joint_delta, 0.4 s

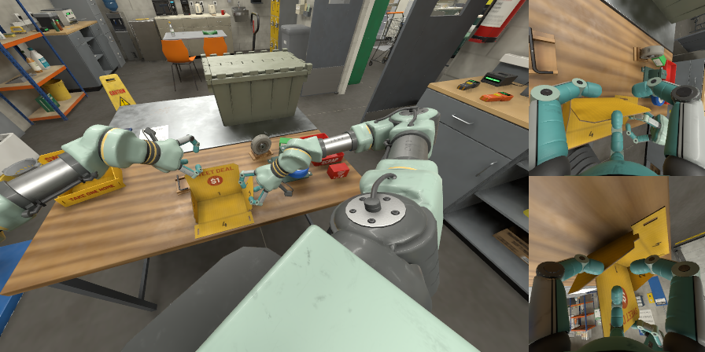R joints 57 85 -82 132 -126 40 137, 397 -293 897, 46 44 -77, -5 88 47, 42, tips 0 -28 132, 25 14 133, -25 15 133. L joints 88 6 -89 82 -109 53 -9, 553 -201 1013, 20 -68 -71, 21 -67 71, 46, tips 0 31 133, 27 -16 133, -27 -15 133. Torso joints 370. Base. Head -45 47. Camera 81 -58 1405, 48 -48 -73, -70 -71 0

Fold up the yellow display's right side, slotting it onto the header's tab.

R512458516508456553541501t500499501i501500500m500500500 L495498495502488494509508t500500500i500500500m493489504 B500500500
